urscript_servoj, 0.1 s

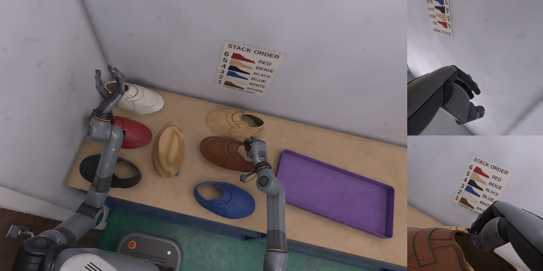R joints 9 71 -14 87 -63 18 147, 651 -369 170, 51 31 -80, 83 6 55, 0, tips 17 40 123, 24 54 124, 6 53 125, -13 50 121. L joints 28 -2 1 98 -39 7 -82, 681 204 454, 49 38 78, -58 82 -3, 25, tips 17 -26 123, 25 -68 125, 6 -68 124, -15 -69 121. Torso joints 659. Camera 190 -175 1221, 40 0 -92, 19 -98 9
servoj([0.1579, 1.2474, -0.2359, 1.5213, -1.1048, 0.3214, 2.5574]) # right
rq_move(255) # right
set_thumb([0.017, 0.040, 0.123]) # right
set_index([0.024, 0.054, 0.124]) # right
set_middle([0.006, 0.053, 0.125]) # right
set_ring([-0.013, 0.050, 0.121]) # right
servoj([0.4922, -0.0264, 0.0119, 1.7060, -0.6893, 0.1253, -1.4377]) # left
rq_move(188) # left
set_thumb([0.017, -0.026, 0.123]) # left
set_index([0.025, -0.068, 0.125]) # left
set_middle([0.006, -0.068, 0.124]) # left
set_ring([-0.015, -0.069, 0.121]) # left
set_torso([0.659])

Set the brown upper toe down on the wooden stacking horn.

servoj([0.1657, 1.2708, -0.2352, 1.5265, -1.0971, 0.3274, 2.5770]) # right
set_thumb([0.022, 0.071, 0.108]) # right
set_index([0.023, 0.038, 0.117]) # right
set_middle([0.006, 0.044, 0.119]) # right
set_ring([-0.013, 0.047, 0.119]) # right
servoj([0.4994, -0.0275, 0.0130, 1.7016, -0.6797, 0.1172, -1.4261]) # left
rq_move(187) # left
set_middle([0.006, -0.069, 0.125]) # left
